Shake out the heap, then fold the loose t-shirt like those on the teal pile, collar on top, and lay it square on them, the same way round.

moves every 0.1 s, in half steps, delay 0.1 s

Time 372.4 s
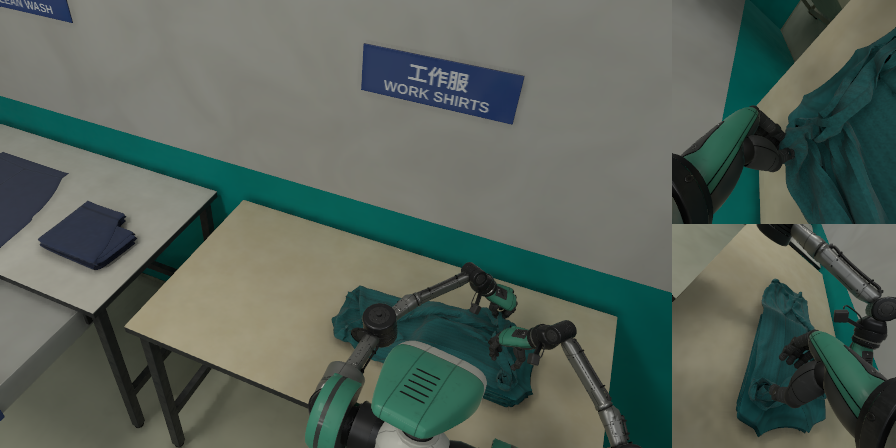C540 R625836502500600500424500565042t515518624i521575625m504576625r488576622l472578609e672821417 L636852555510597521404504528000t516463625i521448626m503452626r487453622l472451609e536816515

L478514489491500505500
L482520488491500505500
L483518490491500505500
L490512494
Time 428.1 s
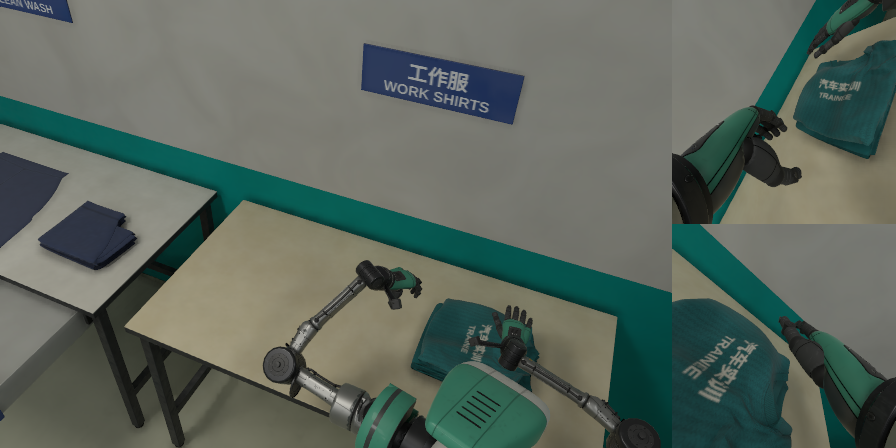C540 R633842526516593534532462587029t559602575i527643598m504649607r482642601l461619590e679816428 L556819543509598519413517453063t515492624i521415625m504415625r488414622l472412609e471822486

R497506505i500502497
R495522520504500499500i500502498l500501499
R491536534505500496500i500502497l500500499
R490542538505500496500
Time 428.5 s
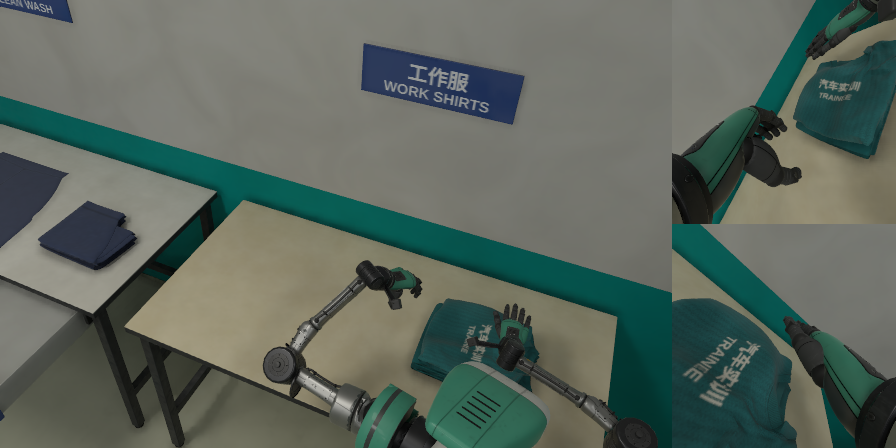C540 R632845528517592535532461586029t556604574i527643597m504653602r482644598l461622587e678817429 L556819543509598519413517453063t515492624i521415625m504415625r488414622l472412609e471822486

R490540538508500498500l500499500
R492540538508500498500i500499500l499503496
R490540538508500498500i500499501e477516523
R490542538507500496500
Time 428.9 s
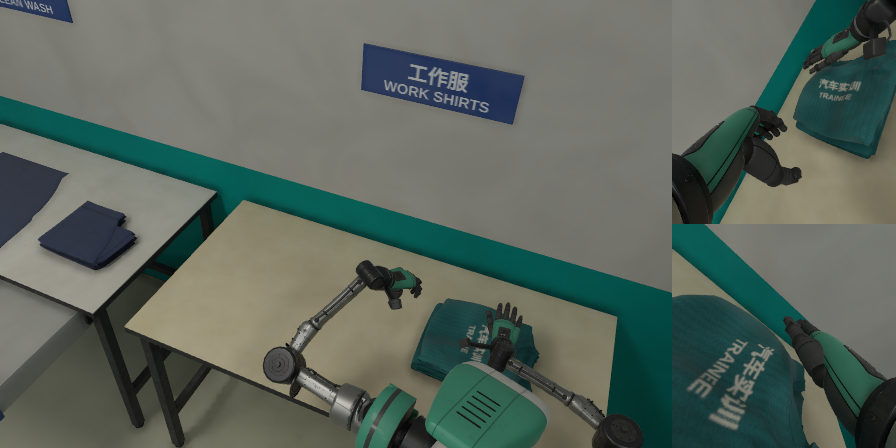C540 R630854537519590539531457585029t556604574i527643597m504653602r482644597l461620589e674822434 L556819543509598519413517453063t515492624i521415625m504415625r488414622l472412609e471822486

R493538533507500496500
R495530518504500499500
R497522505
R500520500
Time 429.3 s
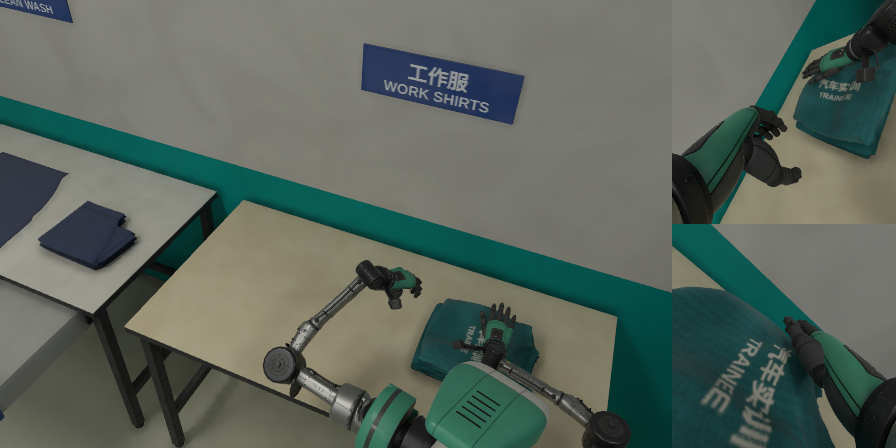C540 R629861543521588542530453583029t556604574i527643597m504653602r482644597l461621588e670826438 L556819543509598519413517453063t515492624i521415625m504415625r488414622l472412609e471822486

R500520500
R498520501
R498520499
R499520498
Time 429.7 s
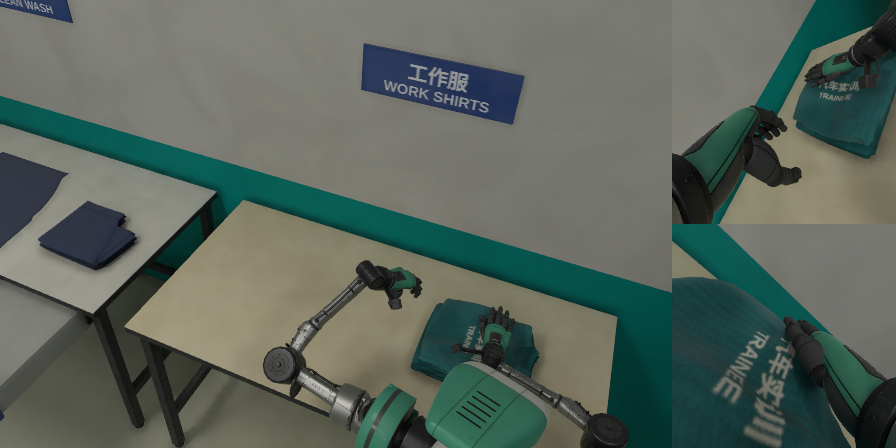C540 R629866543521588542530453583029t556604574i527643597m504653602r482644597l461621588e669828438 L556819543509598519413517453063t515492624i521415625m504415625r488414622l472412609e471822486

R500520500
R500520500e498504501
R498518499e498502501
hold
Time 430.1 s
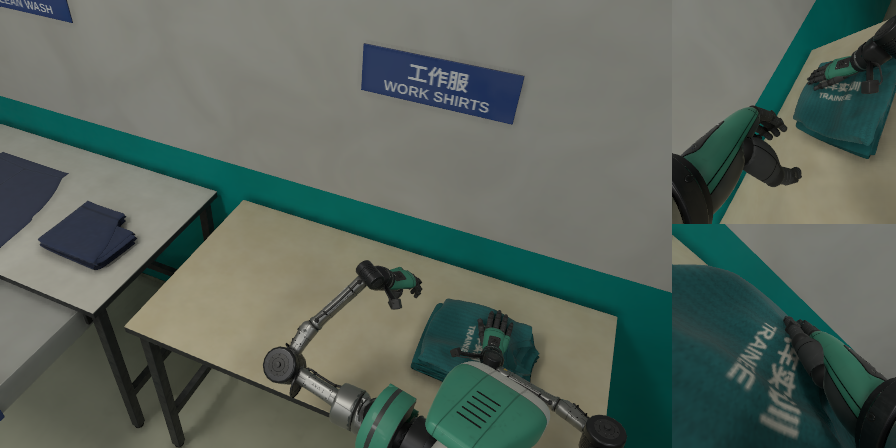C540 R629870543521588542530453583029t556604574i527643597m504653602r482644597l461621588e669830438 L556819543509598519413517453063t515492624i521415625m504415625r488414622l472412609e471822486

hold
R500500500
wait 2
R500502500
R500506500
R500508500
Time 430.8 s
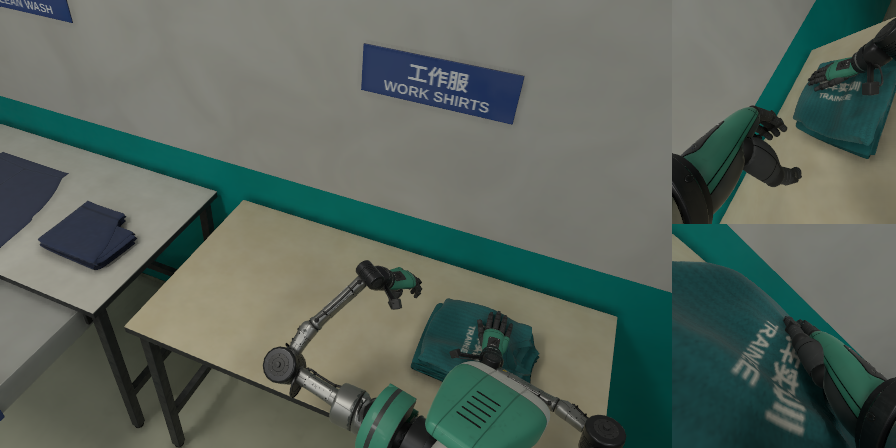C540 R629871543521588542530453583029t556604574i527643597m504653602r482644597l461621588e669830438 L556819543509598519413517453063t515492624i521415625m504415625r488414622l472412609e471822486

R500508500498500501500
R500508500
R500508500
R500510500
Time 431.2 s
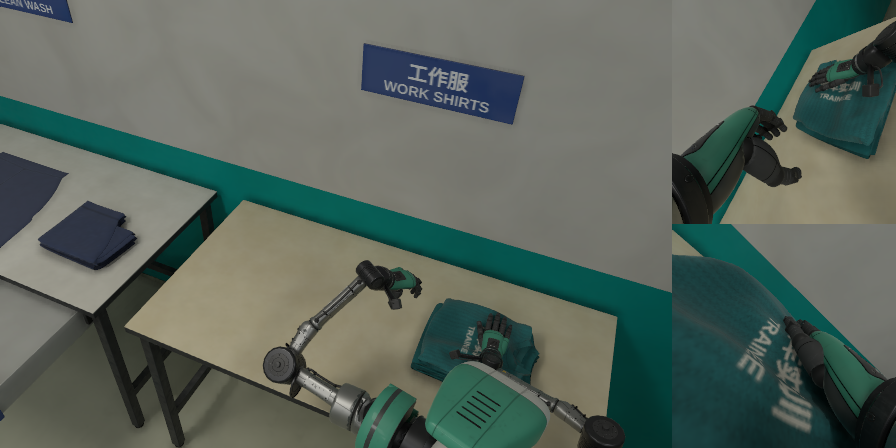C540 R629873543520589542530454583029t556604574i527643597m504653602r482644597l461621588e668831439 L556819543509598519413517453063t515492624i521415625m504415625r488414622l472412609e471822486

R500510500498500501500
hold
hold
hold
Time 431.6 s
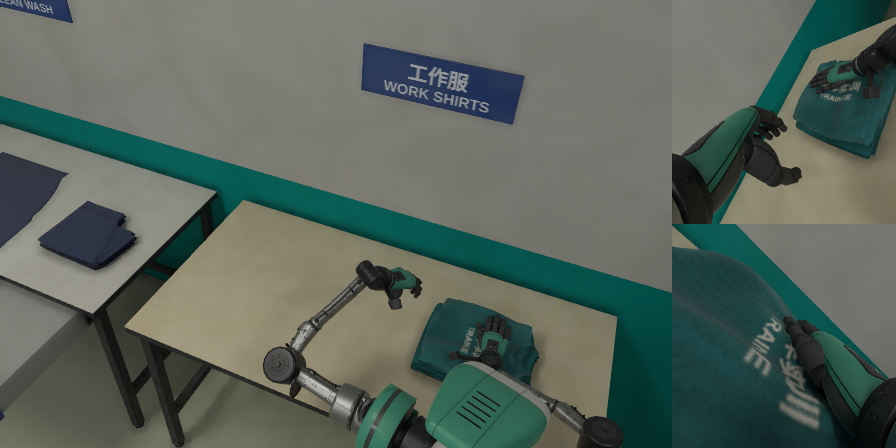C540 R628875543520589541530454584029t556604574i527643597m504653602r482644597l461621588e668832439 L556819543509598519413517453063t515492624i521415625m504415625r488414622l472412609e471822486

Ri500501500
hold
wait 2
R502504499i500500499
R502506499
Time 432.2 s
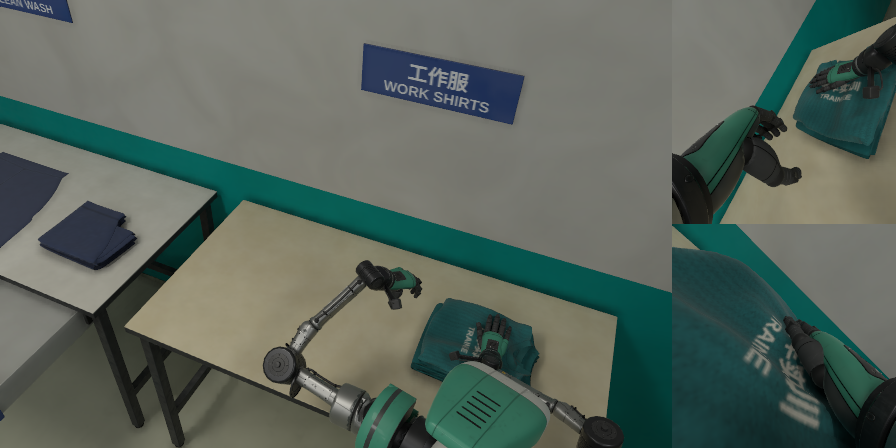C540 R628875543520589541531454584030t556604574i527644596m504654602r482644597l461621588e668832439 L556819543509598519413517453063t515492624i521415625m504415625r488414622l472412609e471822486

R500506500i500499501
R500506500
Ri500498502l500499500
Rl499502496
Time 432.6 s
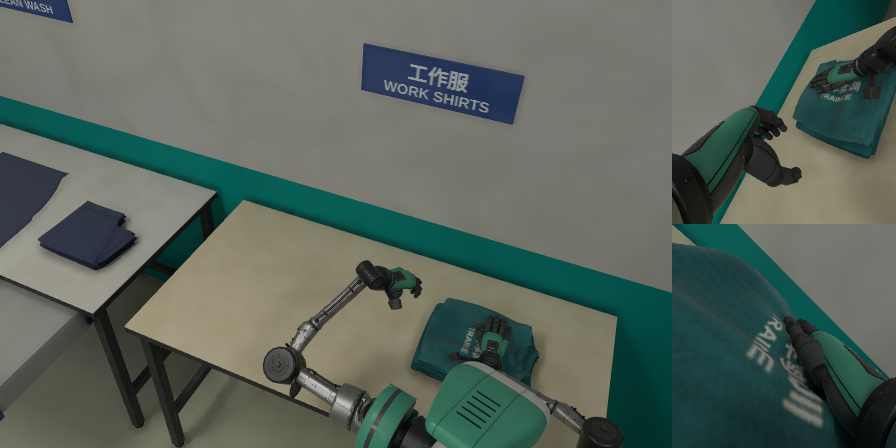C540 R629876543520589541530454584030t556604574i527644596m504654602r482644597l461621588e668833439 L556819543509598519413517453063t515492624i521415625m504415625r488414622l472412609e471822486

Rl499503495
Ri500499501l499504493
Rl499503494
Ri500499502l500500499
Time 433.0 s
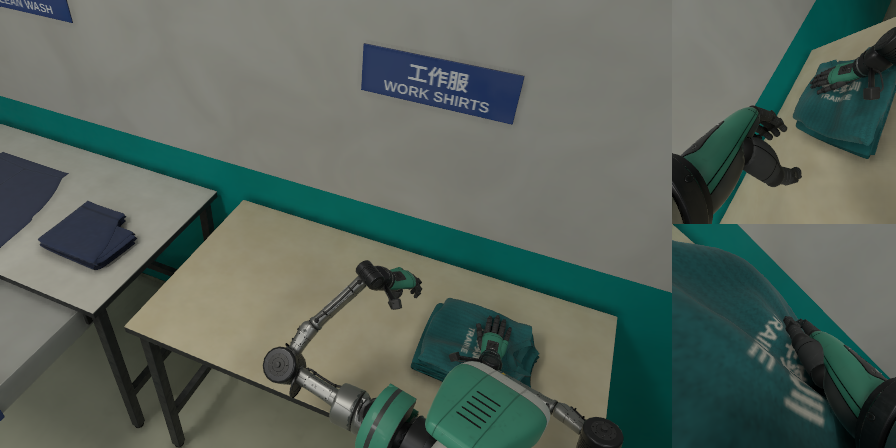C540 R629876543520589541530454584030t556604574i527643596m504654602r482644597l460622587e668833439 L556819543509598519413517453063t515492624i521415625m504415625r488414622l472412609e471822486

Rm500499501r500501500l500499500
Rl500499501
Rl499503496
R500498500r500499501l499504494
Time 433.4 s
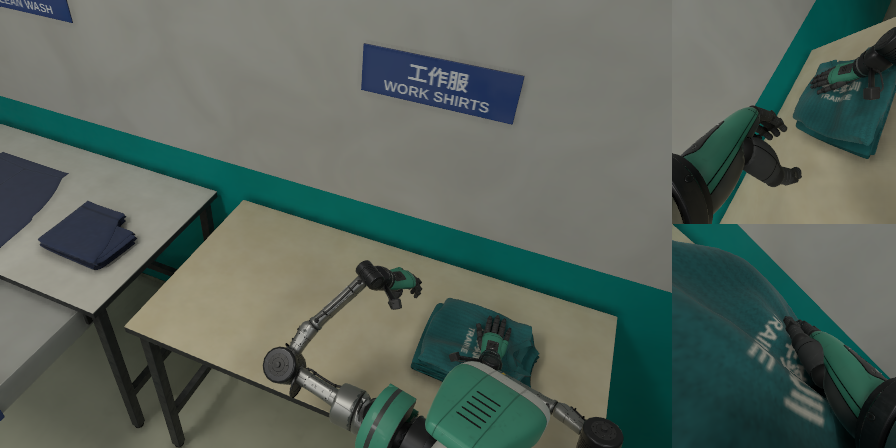C540 R629876543520589541530454584029t556604574i527644597m504653602r482646597l461619589e668833439 L556819543509598519413517453063t515492624i521415625m504415625r488414622l472412609e471822486

R500486500r499500500l499504494
R500476500i501499501r500499500l499503496
R500470500l500499500
R500468500e504480499
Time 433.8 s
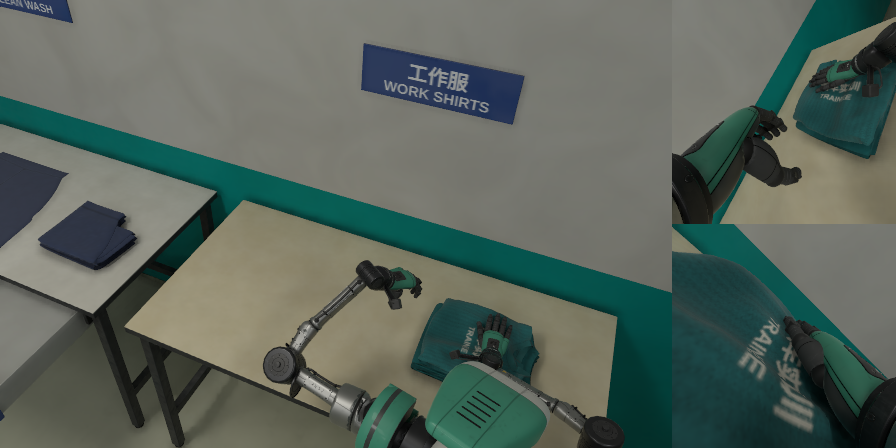C540 R629873543520589541531455584029t556604574i527643598m504653602r482645598l460622587e668832438 L556819543509598519413517453063t515492624i521415625m504415625r488414622l472412609e471822486

R500466500i499501499m500501499l500499501e502478499
R500468500i499501499l499504495e502482499
R499470498e502486499
R496470501e501486502
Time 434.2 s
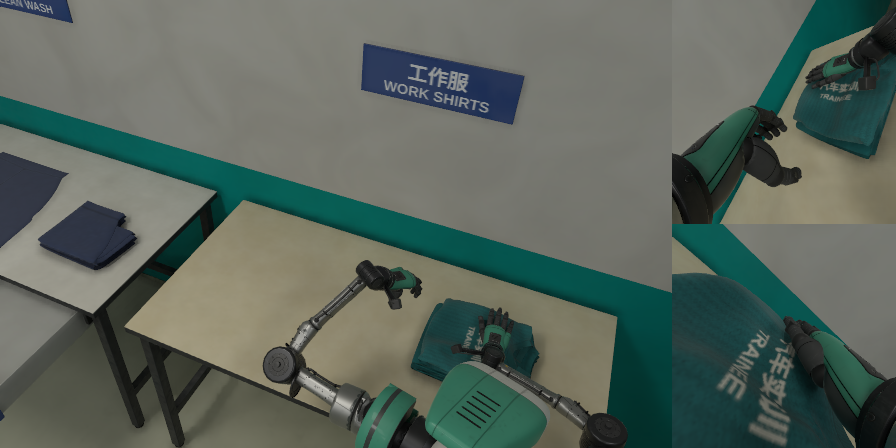C540 R629866543520589541531455584030t556604574i527643597m504654602r482645597l461620589e669828438 L556819543509598519413517453063t515492624i521415625m504415625r488414622l472412609e471822485

R481468507500498500500e490484509
R468468511498496499500l500499501
R462466513498496499500l500502497
R462468513498496499500
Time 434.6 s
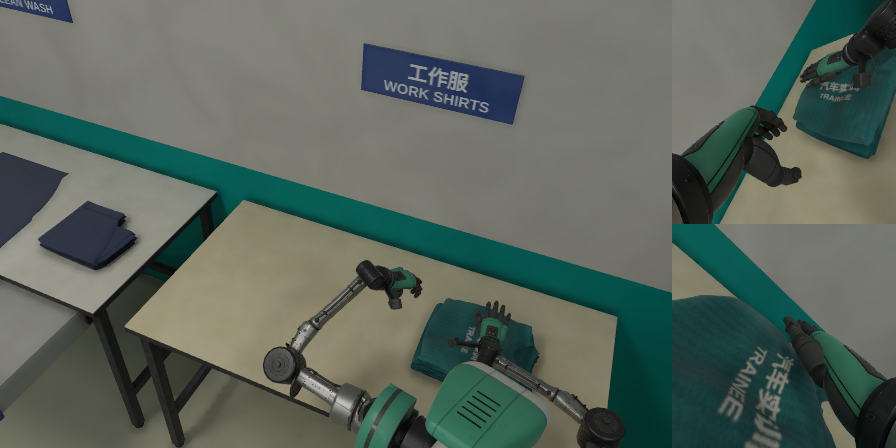C540 R624859544520589540529455585030t556604574i527643597m504654602r482645597l461620589e667825440 L556819543509598519413517453063t515492624i521415625m504415625r488414622l472412609e471822486

R462468513498496499500
R468470511499496498500
R481484507
R494494502500498500500
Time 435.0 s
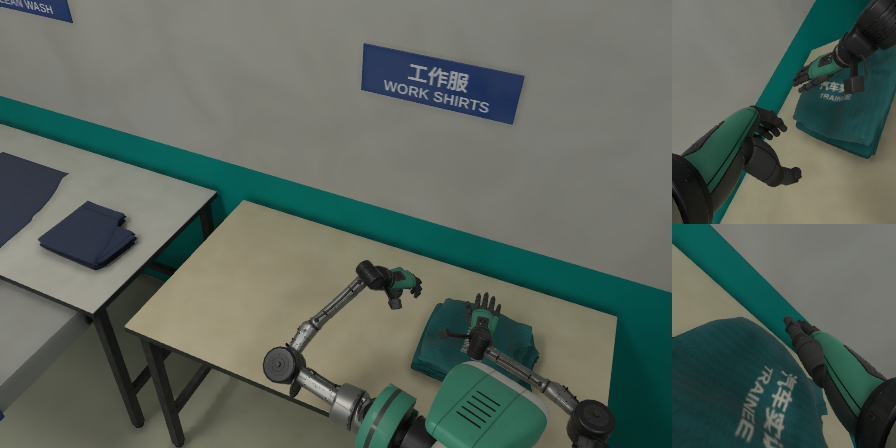C540 R617853547520590540526456586030t556604574i527643597m504654602r482645597l461621588e661822444 L556819543509598519413517453063t515492624i521415625m504415625r488414622l472412609e471822486

hold
hold
hold
R488512508
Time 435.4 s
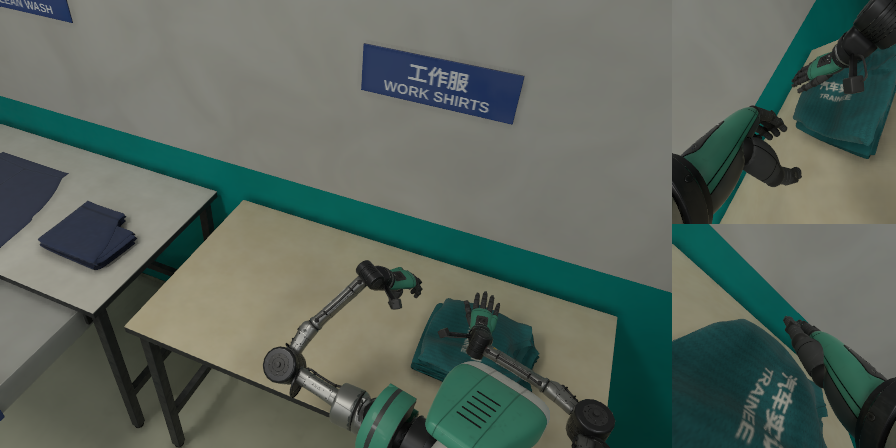C540 R617853547519590540526456586030t556604574i527643597m504654602r482645597l461621588e661822444 L556819543509598519413517453063t515492624i521415625m504415625r488414622l472412609e471822486

R475526515
R468532519502500499500e467510517 L500500500
R469530517
R469530517
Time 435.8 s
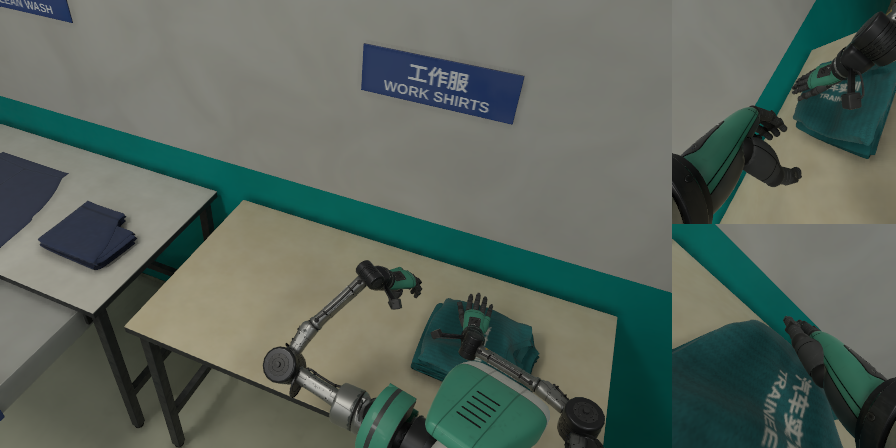C540 R612859550519590540526456586030t556604574i527643597m504654602r482645597l461621588e656824447 L556819543509598519413517453063t515492624i521415625m504415625r488414622l472412609e471822486

R471530516502500499500
R480528512
R491524505
R498524501e498528499
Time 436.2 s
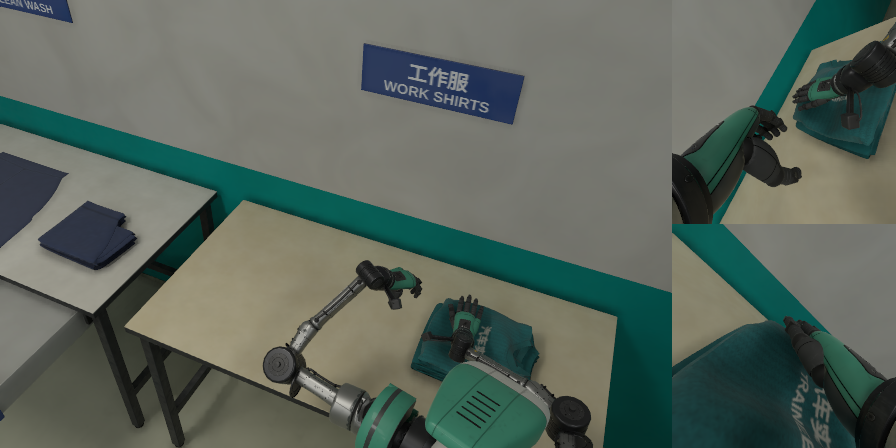C540 R607865553520589541526455586030t556604574i527643597m504654602r482645597l461621588e650827450 L556819543509598519413517453063t515492624i521415625m504415625r488414622l472412609e471822486

R498522499e498532499
R498522501
R498522501
R498524501
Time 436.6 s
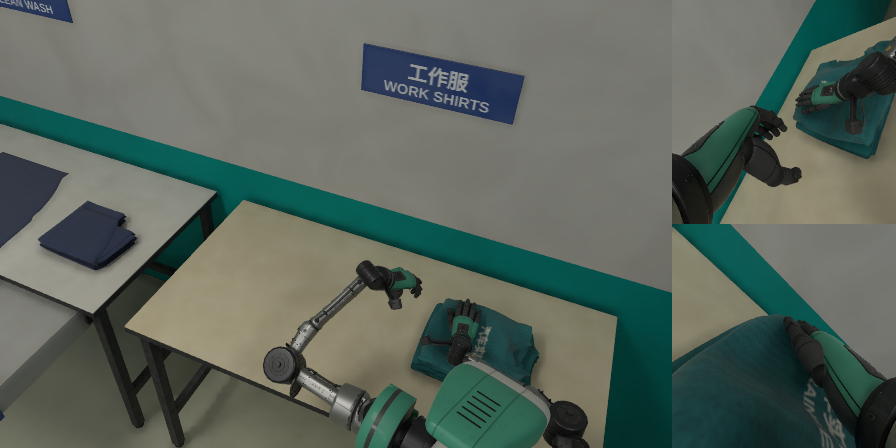C540 R607870553520589541526455586030t556604574i527643597m504654602r482645597l461621588e649832449 L556819543509598519413517453063t515492624i521415625m504415625r488414622l472412609e471822486

R498524501e495522497
R498522501e495528497
R496522501e495526497
R498514501e496516499
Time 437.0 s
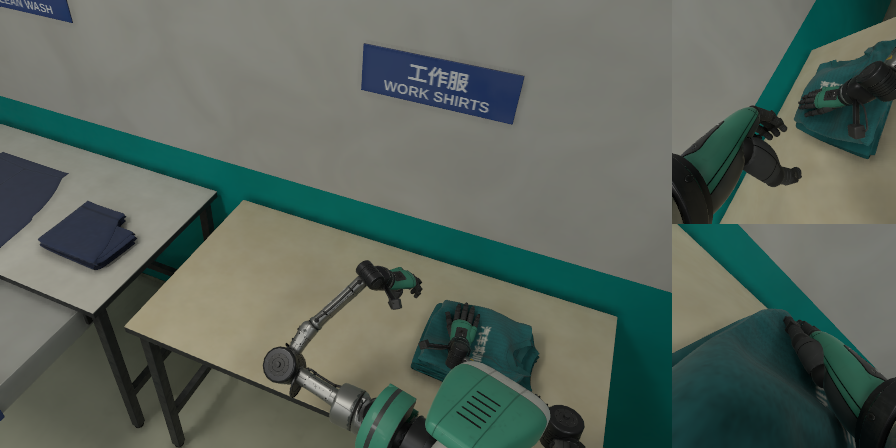C540 R606875554520589541526455586030t556604574i526644597m504654601r482645597l461621588e648836449 L556819543509598519413517453063t515492624i521415625m504415625r488414622l472412609e471822486

R500504500
Rt500500501l499502496
R499500498l499503496
R500484500500500500500l500500499
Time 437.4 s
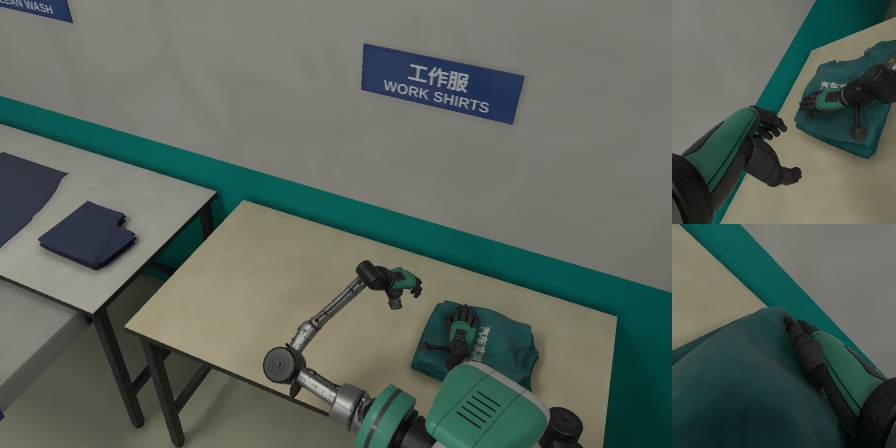C540 R606876554520589541526455585030t556604574i526644597m504654601r482645597l461621588e648838449 L556819543509598519413517453063t515492624i521415625m504415625r488414622l472412609e471822486

R500468500t501499500i501499500l499503495
R500460500l500499500
R500458500t500500499l499503496
R500458500t500501500i500501500e503468503
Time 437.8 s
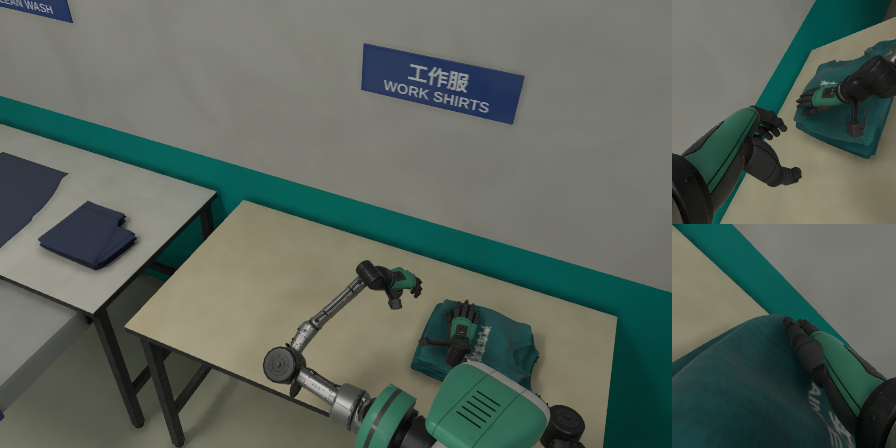C540 R606870554520589541526455585030t556603574i527643597m504654601r482645597l461620589e648836449 L556819543509598519413517453063t515492624i521415625m504415625r488414622l472412609e471822486

R500462494e509466502
R509468471500498500500l500502497e530478490
R516476444498496499500l500499501e550494478
R522480430496496499500l500502497e559504472
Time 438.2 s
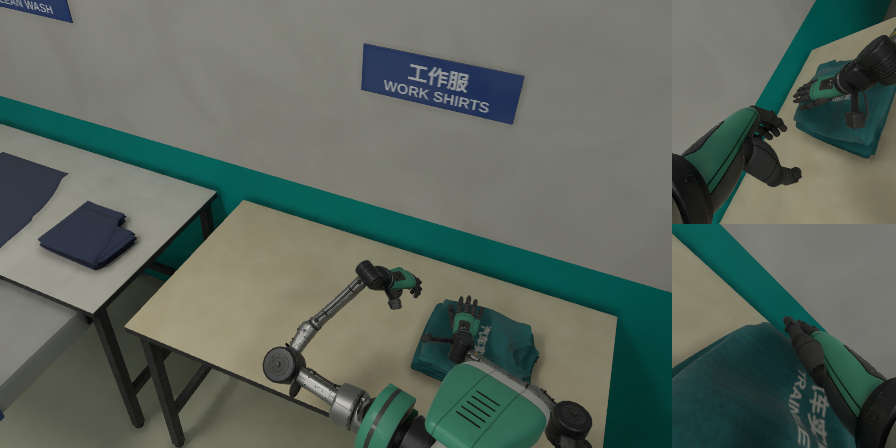C540 R607862550519589541525455586030t556604574i527644597m504654601r482645597l461621588e651831449 L556819543509598519413517453063t515492624i521415625m504415625r488414622l472412609e471822486

R520484428496496499500
R520484430496496499500
R520482428496496499500
R520482428496496499500
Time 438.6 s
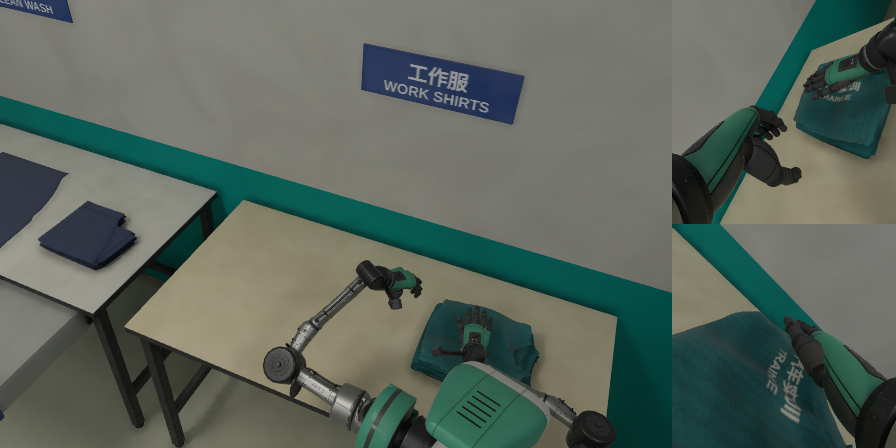C540 R611859535519590540522457587030t556604574i527644597m504654601r482645597l461620588e663831442 L556819543509598519413517453063t515492624i521415625m504415625r488414622l472412609e471822486

R520484428496496499500
R522494428e544494463
R523506425498498499500
R525512425498498499500
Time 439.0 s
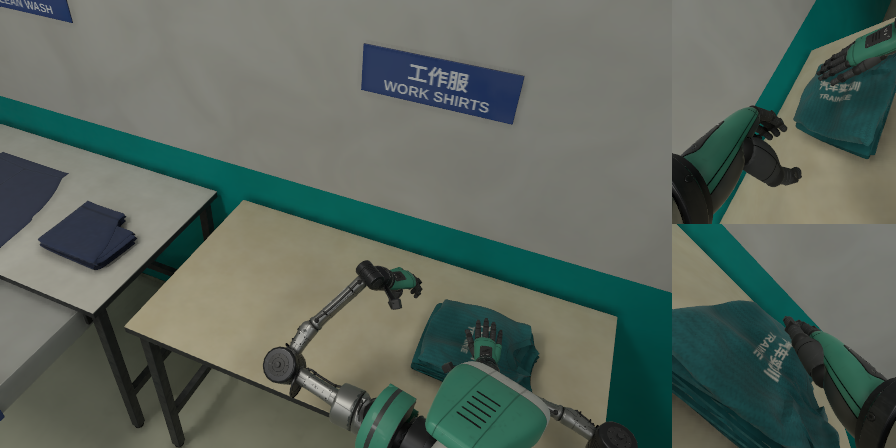C540 R615856519518590539519458588030t556604574i527644597m504654601r482645597l461621588e673831434 L556819543509598519413517453063t515492624i521415625m504415625r488414622l472412609e471822486

R525512425498498499500
R526512427
R526512427498498499500e536500449
R525514425e535498445
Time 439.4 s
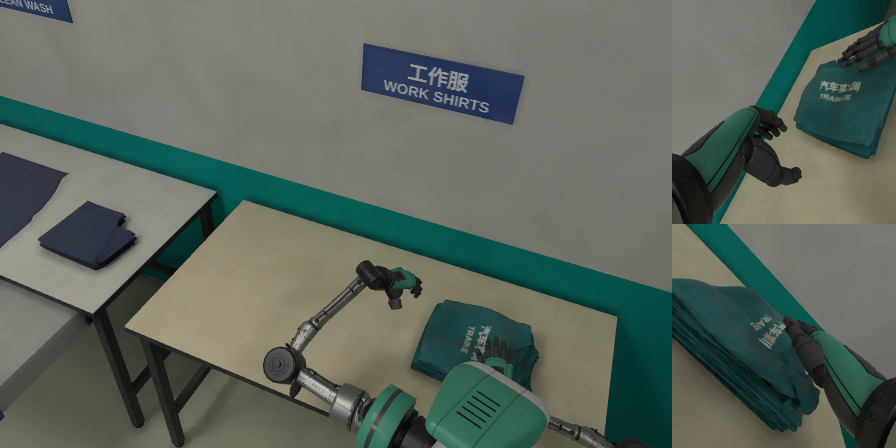C540 R620859504518590539518458589030t556604574i527644597m504654601r482645597l461621588e682833424 L556819543509598519413517453063t515492624i521415625m504415625r488414622l472412609e471822486

R522514430498498499500
R515518456
R506520484
R501522498
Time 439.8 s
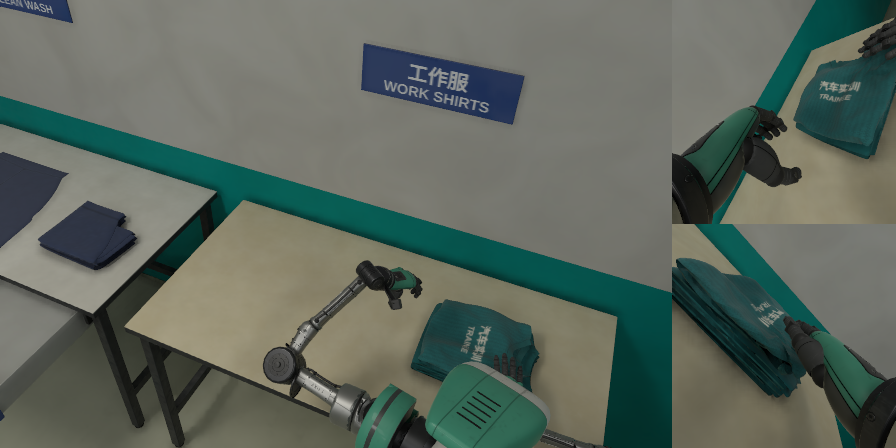C540 R624862492518590539516458589030t556604574i527644597m504654601r482645597l461621588e688833414 L556819543509598519413517453063t515492624i521415625m504415625r488414622l472412609e471822486

R500522500
R500522500
R500520500
R500520500
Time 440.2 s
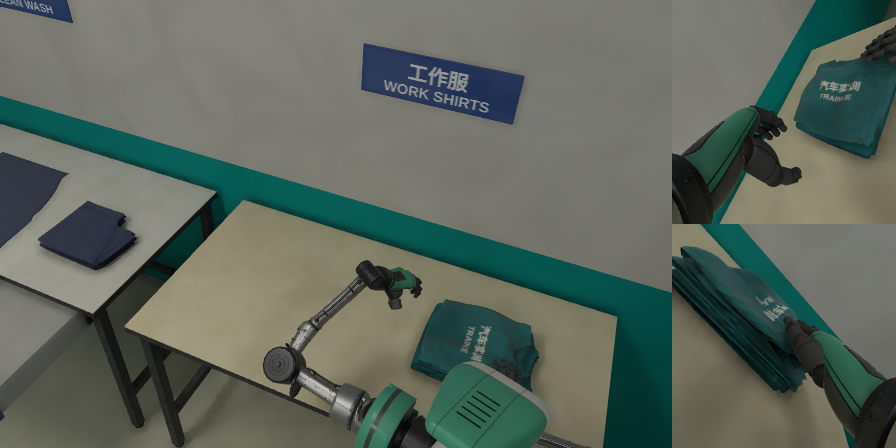C540 R624867492519590538516459590030t556604574i527644597m504654601r482645597l461621588e688836413 L556819543509598519413517453063t515492624i521415625m504415625r488414622l472412609e471822486

R500522500
R501522498
R501520498e501504498
R500522500e499504498
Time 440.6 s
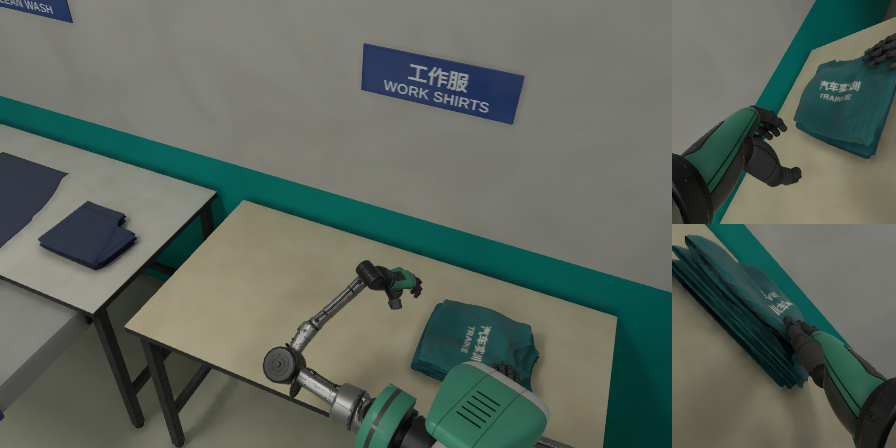C540 R624871492519591538516459590030t556604574i527644597m504654601r482645597l461621588e688838412 L556819543509598519413517453063t515492624i521415625m504415625r488414622l472412609e471822486

R500520500e499506498
R500512500
hold
hold
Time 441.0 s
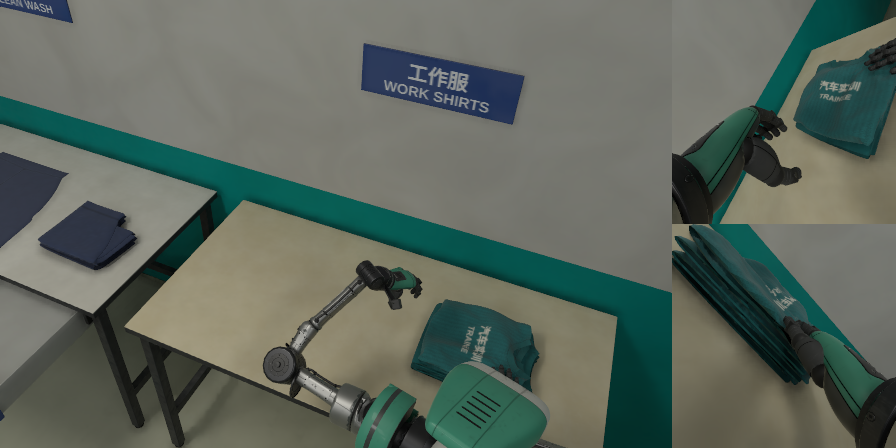C540 R624875492519590538516459590030t556604574i527644597m504654601r482645597l461621588e688839412 L556819543509598519413517453063t515492624i521415625m504415625r488414622l472412609e471822486

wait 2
R500502500
R500504500
R500506500
R500506500
hold
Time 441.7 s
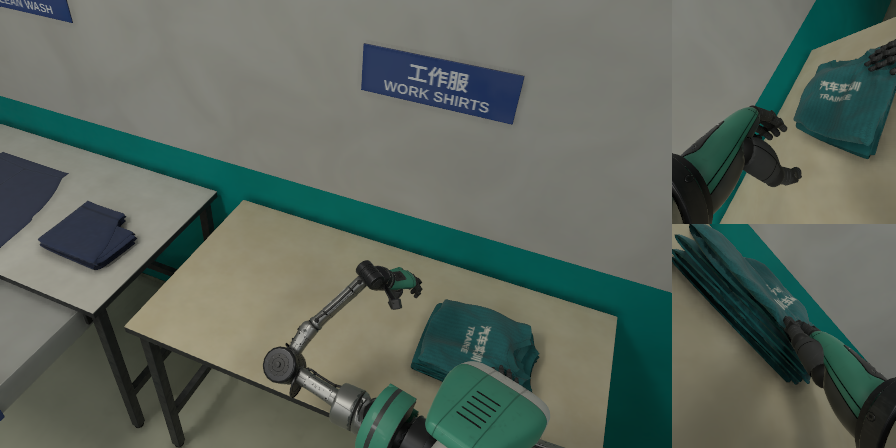C540 R624876492519590538516459590030t556604574i527644597m504654601r482645597l461621588e688840412 L556819543509598519413517453063t515492624i521415625m504415625r488414622l472412609e471822486

hold
hold
Ri500500499
hold
hold
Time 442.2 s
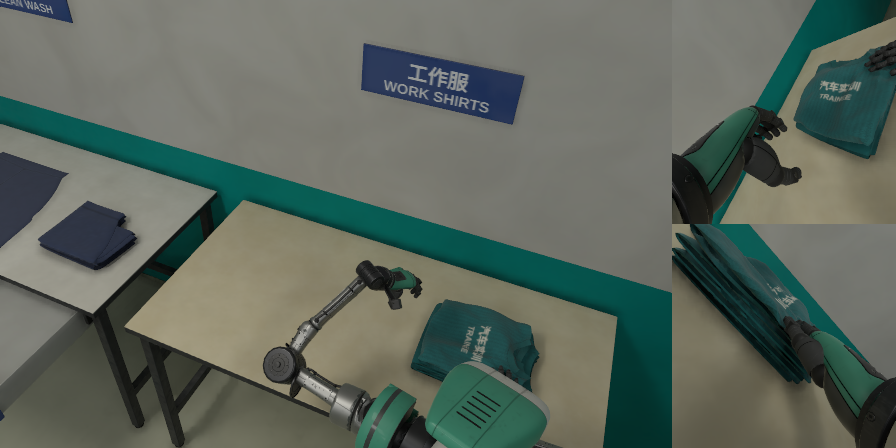C540 R624876492519590538516459590030t556604574i527644597m504654601r482645597l461621588e688840412 L556819543509598519413517453063t515492624i521415625m504415625r488414622l472412609e471822486

R499484498
R501468498i500500501
R502460499
R502460499
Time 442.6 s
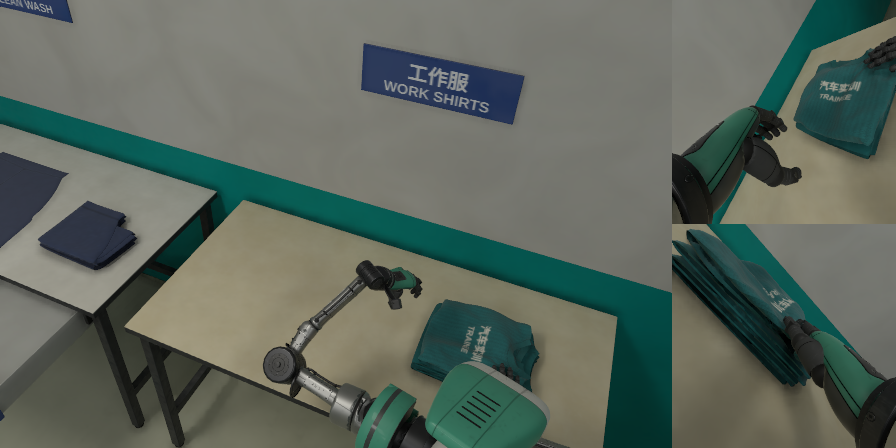C540 R624872492518591538516459590030t556604574i527644596m504654601r482645597l461621588e688839412 L556819543509598519413517453063t515492624i521415625m504415625r488414622l472412609e471822486

R502460499e503476503
R502460499
R501460498
R503460497
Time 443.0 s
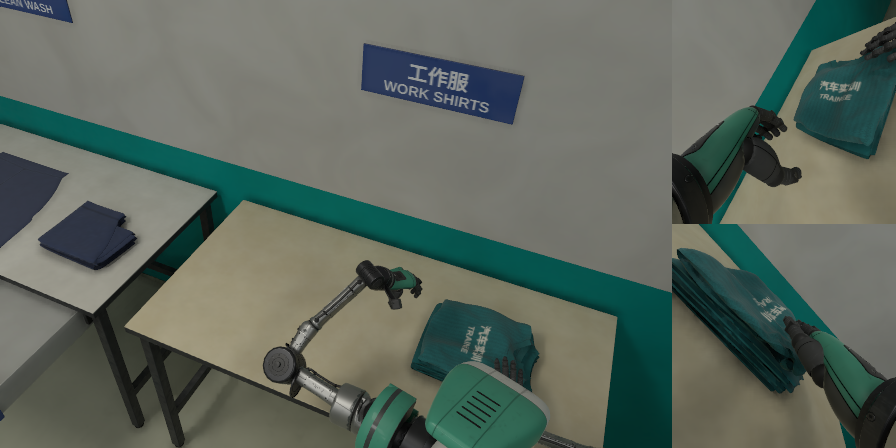C540 R625863492518590538516459590030t556604574i527644597m504654601r482645597l461621588e688834412 L556819543509598519413517453063t515492624i521415625m504415625r488414622l472412609e471822486

R514458492496500501500
R525456485494500502500
R532456479492498502500
R532456479491498505500e519468457
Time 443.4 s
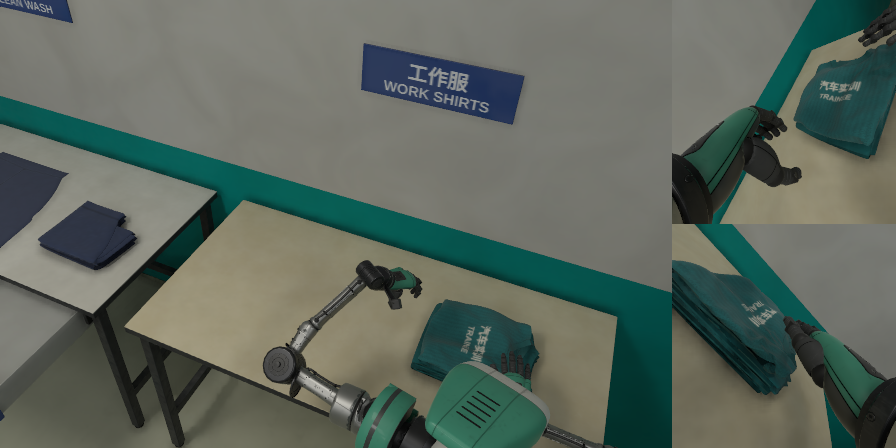C540 R628855490517592536516462591030t556604574i527644597m504654601r482645597l461621588e690830410 L556819543509598519413517453063t515492624i521415625m504415625r488414622l472412609e471822486

R532456481491498505500
R532456481492500502500
R532458479492500502500
R532456479492498502500
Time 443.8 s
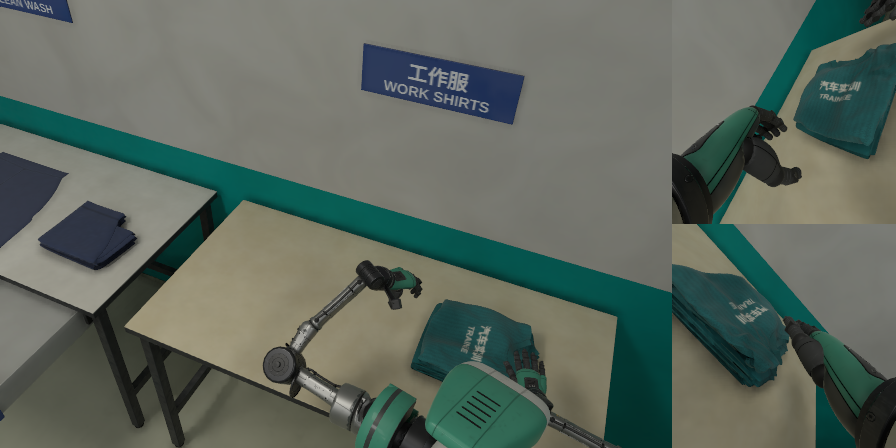C540 R635846485515594530516467593030t556604574i527644597m504654601r482645597l461621588e694825401 L556819543509598519413517453063t515492624i521415625m504415625r488414622l472412609e471822486

R532456481490498503500
R532456481490498503500
R532456481493498504500
R530460481493500504500
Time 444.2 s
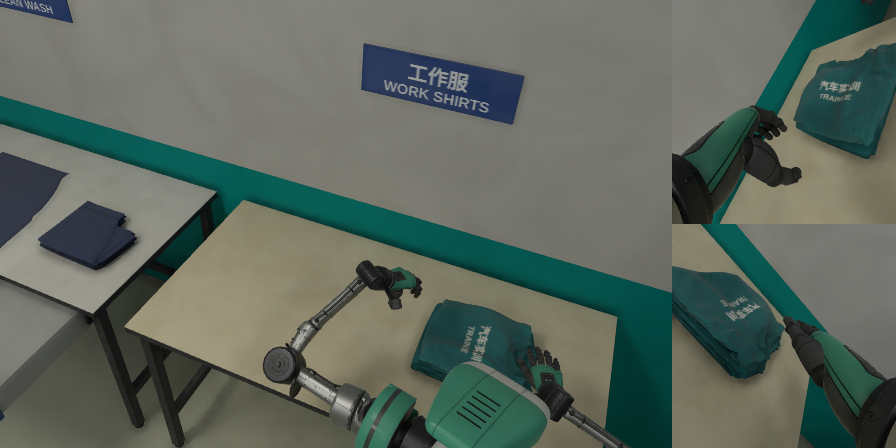C540 R641836480512596525515474595030t556604574i527644597m504654601r482645597l461621588e695821393 L556819543509598519413517453063t515492624i521415625m504415625r488414622l472412609e471822486

R519474486
hold
R500498500
hold
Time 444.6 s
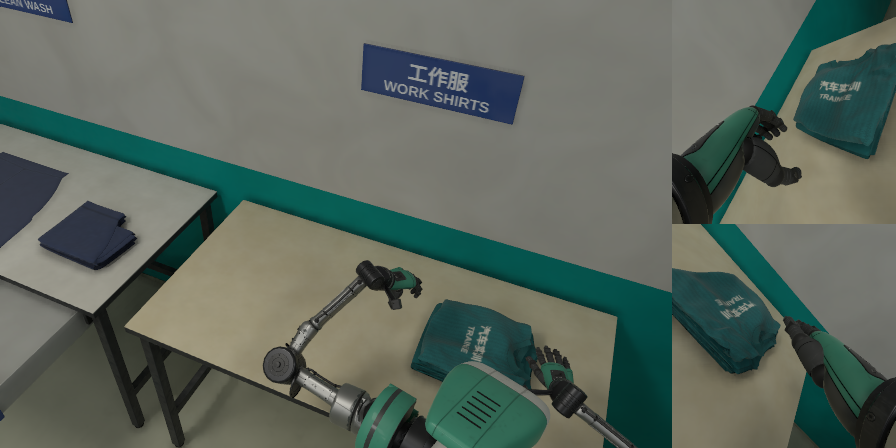C540 R645832478510597522516476596030t556604574i527644597m504654601r482645597l461621588e696819389 L556819543509598519413517453063t515492624i521415625m504415625r488414622l472412609e471822486

R499500504
R491510527502502499500
R480518555504504499500e493502556
R473524569506504498500e486500568
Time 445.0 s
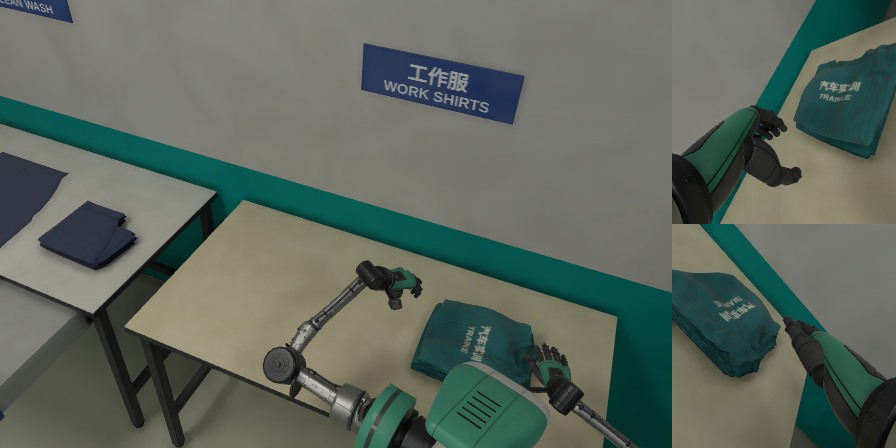C540 R643833482511597523517476596030t556604574i527644597m504654601r482645597l461621588e695819392 L556819543509598519413517453063t515492624i521415625m504415625r488414622l472412609e471822486

R472524572506504498500
R473522569506504500500
R473522568508506500500
R473524568508506500500
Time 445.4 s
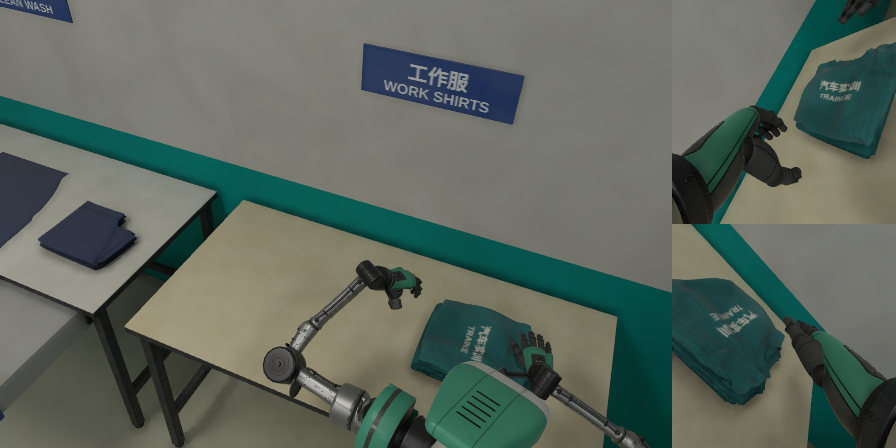C540 R638838497512596526520472594030t556604574i527644597m504654601r482645597l461621588e692820407 L556819543509598519413517453063t515492624i521415625m504415625r488414622l472412609e471822486

R473524569506504498500
R474522571506504498500
R473522569508506500500e465504555
R473524569508506500500
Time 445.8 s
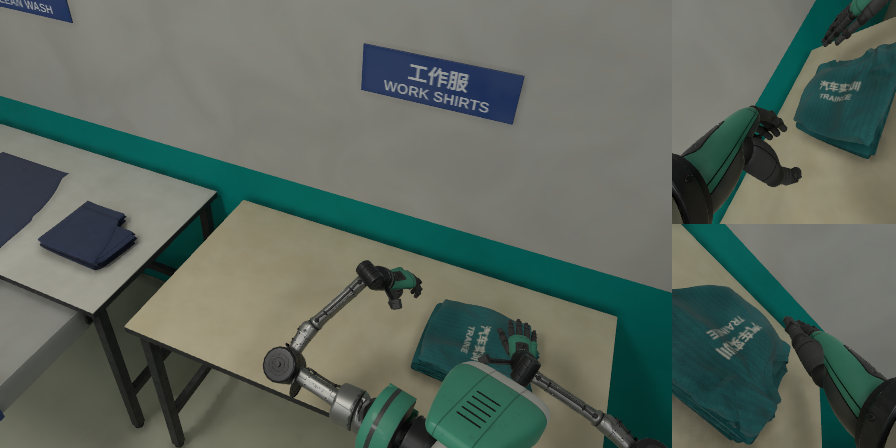C540 R633843512514595529523469592030t556604574i527644597m504654601r482645597l461621588e686822420 L556819543509598519413517453063t515492624i521415625m504415625r488414622l472412609e471822486

R473522569508504500500
R473522569508504500500
R473524569508504500500
R473524569508506498500e454506546
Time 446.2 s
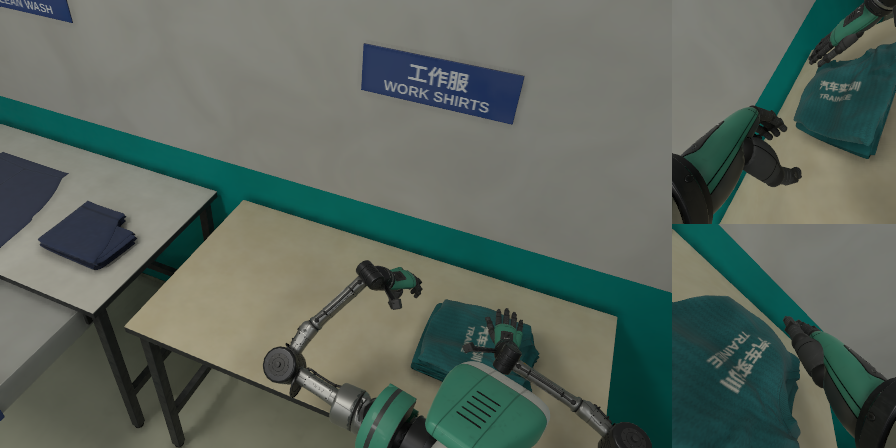C540 R627848527516593532526465590030t556604574i527644597m504654601r482645597l461621588e677824431 L556819543509598519413517453063t515492624i521415625m504415625r488414622l472412609e471822486

R475524567506506498500
R481526553506504500500
R488530539
R494532531
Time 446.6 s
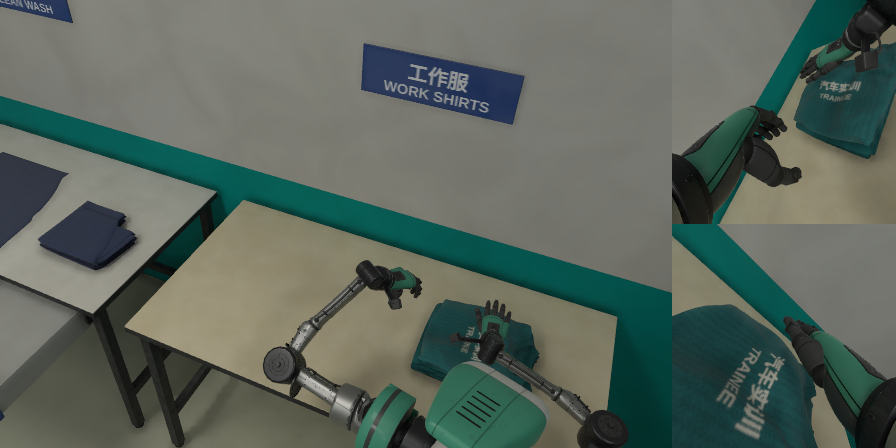C540 R623854540517592535529461588030t556604574i527644597m504654601r482645597l461621588e668826439 L556819543509598519413517453063t515492624i521415625m504415625r488414622l472412609e471822486

R493534529504502499500
R491536529
R491534527
R496530516
